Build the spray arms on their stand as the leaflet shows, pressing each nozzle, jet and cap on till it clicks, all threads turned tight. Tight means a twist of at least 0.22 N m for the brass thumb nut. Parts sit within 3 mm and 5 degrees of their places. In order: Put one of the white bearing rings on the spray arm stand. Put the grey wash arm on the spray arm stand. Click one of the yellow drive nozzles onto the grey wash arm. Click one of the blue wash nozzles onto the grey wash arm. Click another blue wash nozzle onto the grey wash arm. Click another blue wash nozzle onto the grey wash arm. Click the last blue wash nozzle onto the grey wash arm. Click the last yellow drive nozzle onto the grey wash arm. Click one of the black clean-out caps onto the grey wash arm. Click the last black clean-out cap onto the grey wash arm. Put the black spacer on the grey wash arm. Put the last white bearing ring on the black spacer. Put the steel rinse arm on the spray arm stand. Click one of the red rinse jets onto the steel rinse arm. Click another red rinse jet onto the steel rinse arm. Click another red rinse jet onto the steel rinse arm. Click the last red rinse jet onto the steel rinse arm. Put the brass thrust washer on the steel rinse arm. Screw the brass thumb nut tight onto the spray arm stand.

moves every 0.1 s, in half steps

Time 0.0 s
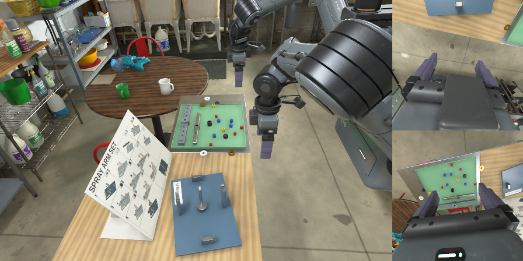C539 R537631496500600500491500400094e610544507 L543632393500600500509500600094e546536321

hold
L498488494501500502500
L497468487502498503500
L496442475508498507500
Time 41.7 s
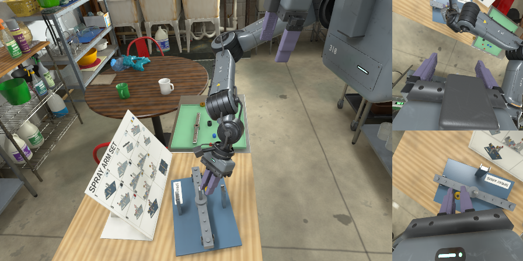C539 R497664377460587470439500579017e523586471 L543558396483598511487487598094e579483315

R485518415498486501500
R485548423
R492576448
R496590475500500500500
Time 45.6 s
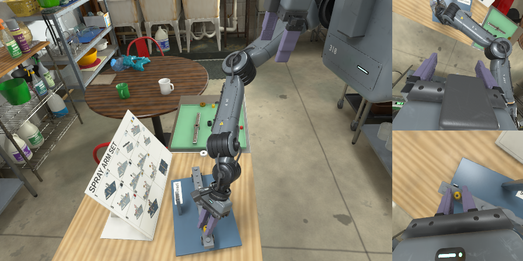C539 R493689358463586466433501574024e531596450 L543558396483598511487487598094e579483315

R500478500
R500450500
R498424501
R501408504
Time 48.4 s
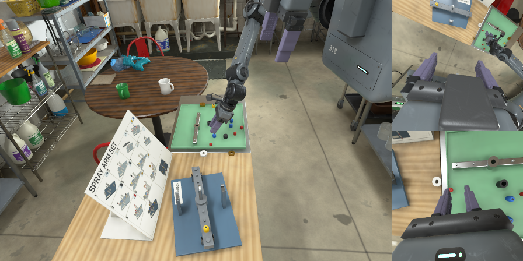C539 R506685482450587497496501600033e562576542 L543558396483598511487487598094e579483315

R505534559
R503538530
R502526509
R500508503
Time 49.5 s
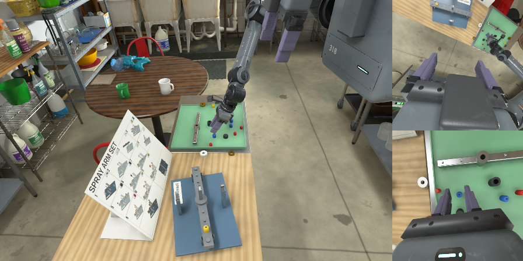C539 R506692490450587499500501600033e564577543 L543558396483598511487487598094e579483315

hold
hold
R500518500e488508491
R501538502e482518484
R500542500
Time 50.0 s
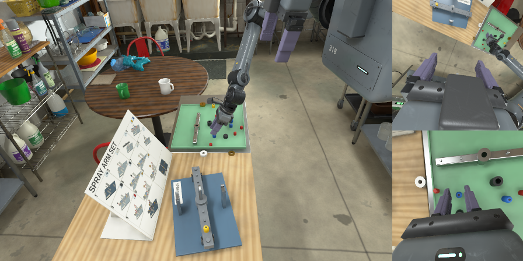C539 R506695491450587499500500600033e562579541 L543558396483598511487487598094e579483315

R501538502
R500526500
R500512500
R500504500
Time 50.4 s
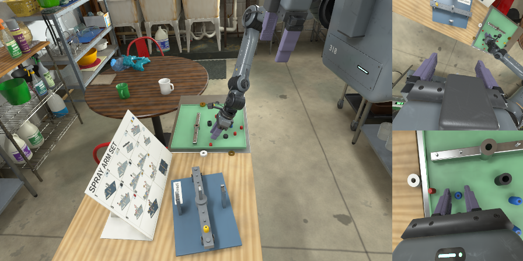C539 R506702490450587499500501600033e560582539 L543558396483598511487487598094e579483315

hold
hold
R500500500500502500467
hold
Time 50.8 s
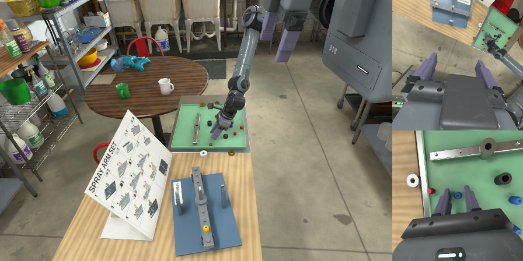C539 R506702491450587500501501600033e560582539 L543558396483598511487487598094e579483315

hold
hold
hold
hold
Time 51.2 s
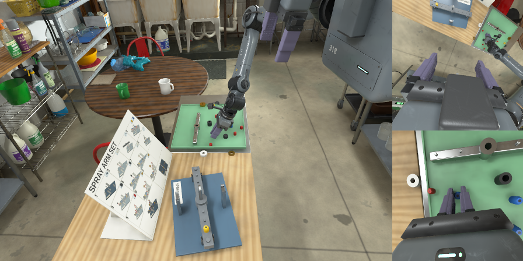C539 R506702490450587500501501600017e560582539 L543558396483598511487487598094e579483315

hold
hold
R500476497
R499452493
R495436471
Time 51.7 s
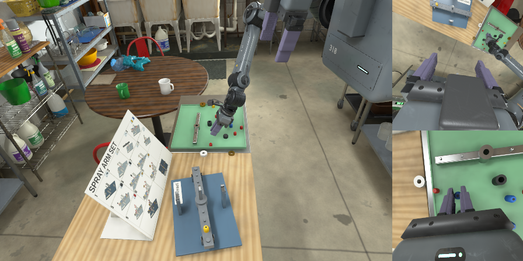C539 R506695489450587500501500600017e562580541 L543558396483598511487487598094e579483315

R493432442500498500500
R488446416500496500500
R487464401500494500500
R486472394500492500500e444520455
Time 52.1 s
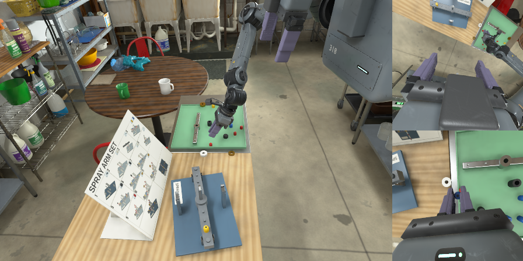C539 R504684470450586498497501600017e557579538 L543558396483598511487487598094e579483315

R486474394500494500500
R487474396502494499500
R489474395502494499500
R487474396500496500500
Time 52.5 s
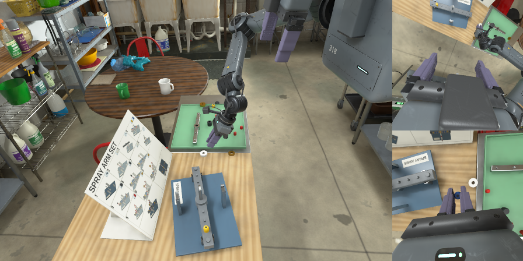C539 R501679447450587496492500600017e545585525 L543558396483598511487487598094e579483315

R487474396500496500500
R487474396500494500500
R487474396500494500500e457524409
R487474396500496500500e461520404
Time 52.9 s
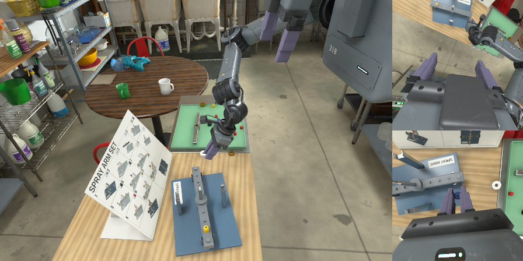C539 R499673424450586494488501599017e535592506 L543558396483598511487487598094e579483315

R486472394500496500500
R487474396500494500500
R487474396500494500500
R487474396500494500500
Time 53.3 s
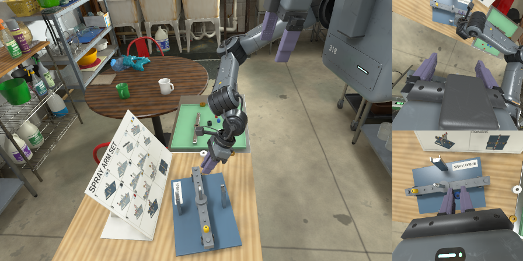C539 R496667401451587492484501599017e529595484 L543558396483598511487487598094e579483315

R489474395500494500500
R489476395500492500500
R487486396500492500500
R488514403500494500500
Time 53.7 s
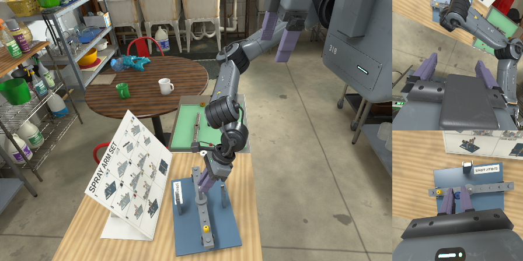C539 R493663378451587489479500598017e527593463 L543558396483598511487487598094e579483315

R491544416
R494574444
R498592474
R498584494
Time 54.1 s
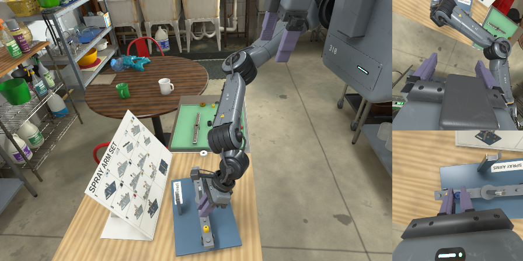C539 R492680367452587490479500598017e531595449 L543558396483598511487487598094e579483315

R500562500
R500534503
hold
hold
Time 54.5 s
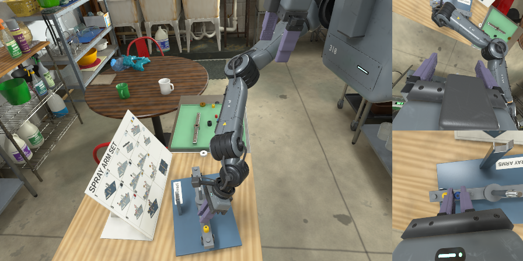C539 R492686367451587489478500598017e533597447 L543558396483598511487487598094e579483315

hold
hold
R500500500
hold
R501502502
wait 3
R500502500
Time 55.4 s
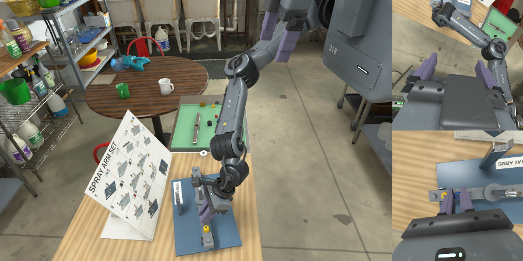C539 R492686367451587489478500598017e533597448 L543558396483598511487487598094e579483315

R498506501
R500510500
R500510500
R500512500
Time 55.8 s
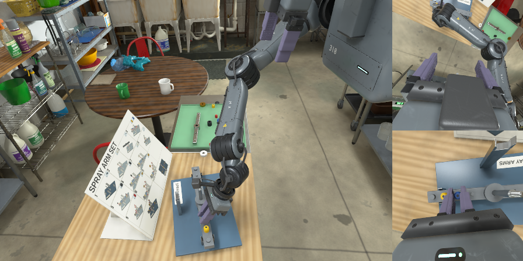C539 R492688367451587489478501598017e534598447 L543558396483598511487487598094e579483315

R501512502
R501512502
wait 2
R502518503
R505524506
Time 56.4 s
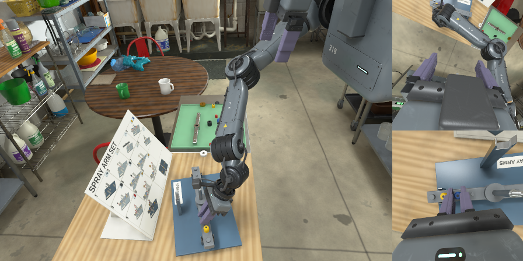C539 R492688367451586489479501598017e534598447 L543558396483598511487487598094e579483315

R506528508
R507534509
hold
R507528509
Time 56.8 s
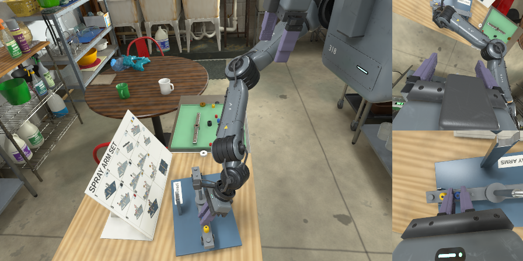C539 R492689367450586488479501598017e534599447 L543558396483598511487487598094e579483315

R505512506
R501500502
R501498502
hold
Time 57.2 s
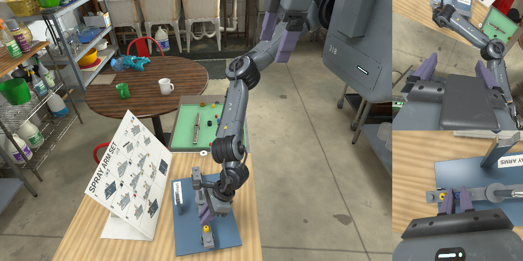C539 R492689367451586489479501598017e534599447 L543558396483598511487487598094e579483315

hold
hold
R501498502500500500510
R501498502500500500507
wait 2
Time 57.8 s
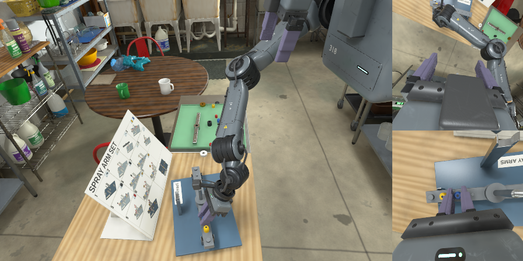C539 R492689368451586489479501598026e534598447 L543558396483598511487487598094e579483315

hold
hold
R499500498
hold
hold
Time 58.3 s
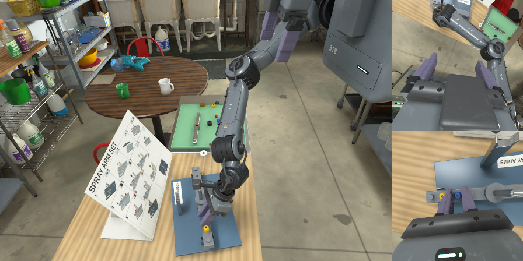C539 R492689368451587489479501598024e534598447 L543558396483598511487487598094e579483315

hold
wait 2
R500478500
R500450500
R498426501
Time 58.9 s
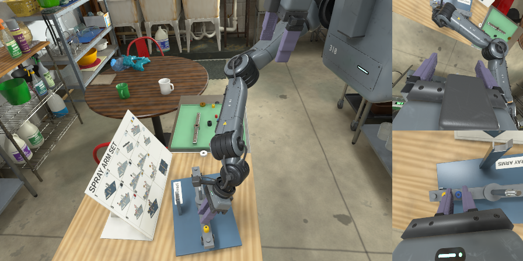C539 R492686367451586488478501598024e533597449 L543558396483598511487487598094e579483315

R501410507
R502406522
R503414543502500499509
R510440571502504499500
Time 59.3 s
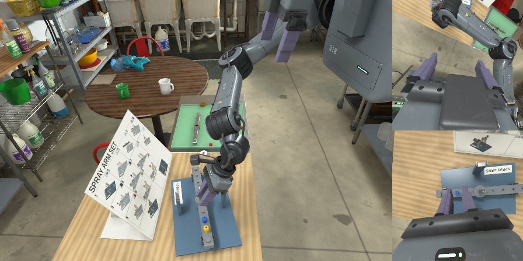C539 R493667371451586488478501598024e528593456 L543558396483598511487487598094e579483315

R513470591500508500500e491502573
R515498605500512500500
R515514607502514499500
R515522605502512499500
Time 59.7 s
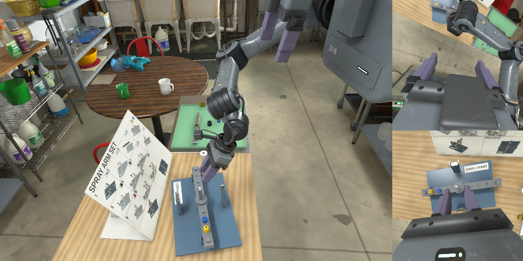C539 R496661393451587492486501599033e528595473 L543558396483598511487487598094e579484315

R515524605502510499500
R515524605502510499500
R514522603500510500500
R514522603500510500500
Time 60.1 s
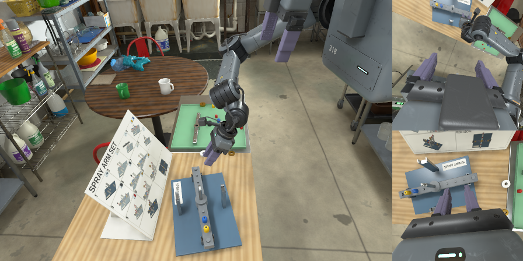C539 R498666413450587495492501600033e532596494 L543558396483598511487487598094e579484315

R515522605500510500500
R514520603500510500500
R516520602500508500500
R516520602500508500500
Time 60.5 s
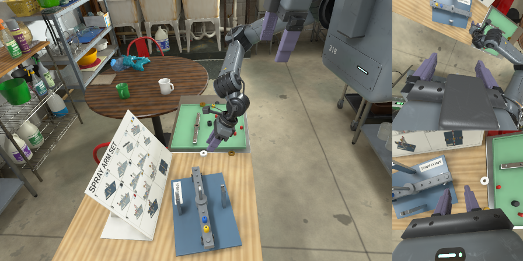C539 R502670436450587499500501600033e541593515 L543558396483598511487487598094e579484315

R515520605500510500500
R514520603500510500500
R516520602500508500500
R516520602500508500500e555454564
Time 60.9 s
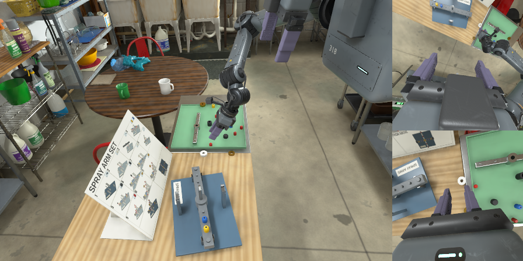C539 R505675462450587503508501600033e553585533 L543558396483598511487487598094e579484315

R514520603500510500500
R514520603500510500500
R517522603500508500500
R516520602500508500500
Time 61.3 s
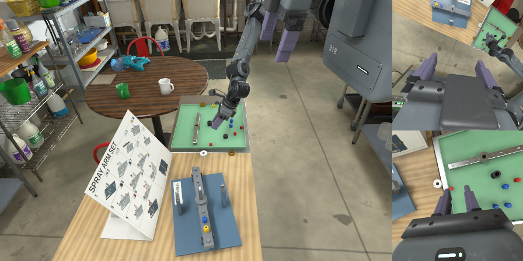C539 R509680485451587507515500599033e565576544 L543558396483598511487487598094e579483315

R514520603500510500500
R514520603500510500500
R516520602500508500500
R515520597500508500500
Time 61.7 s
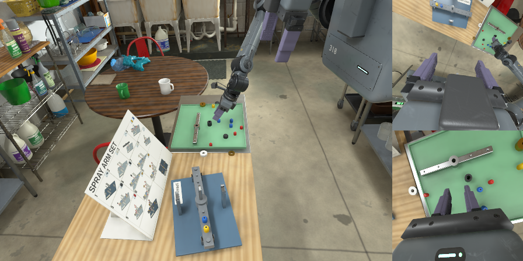C539 R512684507451587510522500598033e575569550 L543558396483598511487487598094e579483315

R514522586501510502500
R508532559
R505538529500502500500
R502524509
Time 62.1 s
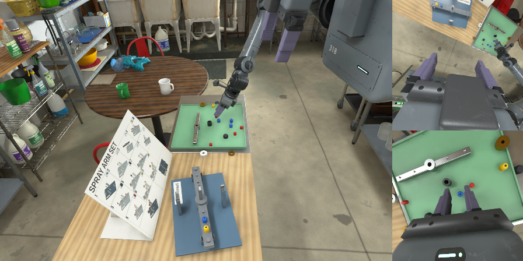C539 R514691521452587513526500597033e578569551 L543558396483598511487487598094e579483315

R501508502
hold
hold
R498518501
